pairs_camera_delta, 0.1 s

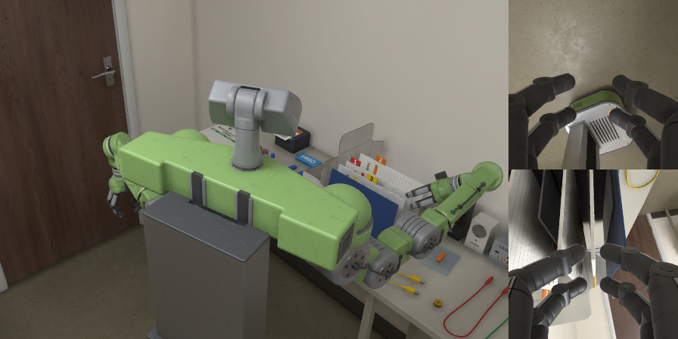R 508 93 1622, -58 29 76, -74 22 -64, 13, tips 18 -15 147, 18 14 146, -18 14 146, -18 -14 147. L -438 136 1757, -3 83 55, 86 -26 44, 33, tips 18 25 147, 18 -25 147, -18 -25 147, -18 25 147. Base. Camera 1198, 2 -83 -55

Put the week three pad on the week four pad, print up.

R: position x=-4 y=+2 z=+5 thumb thumb_x=+1 thumb_y=+0 thumb_z=-1 index index_x=+0 index_y=+0 index_z=+0 middle middle_x=+0 middle_y=+0 middle_z=+0 ring ring_x=+0 ring_y=+0 ring_z=+0 | L: grip=+1 thumb thumb_x=+0 thumb_y=+0 thumb_z=+0 index index_x=+0 index_y=+0 index_z=+0 middle middle_x=+0 middle_y=+0 middle_z=+0 ring ring_x=+0 ring_y=+0 ring_z=+0 | base forward=+0 left=+0 turn_left=+0.0
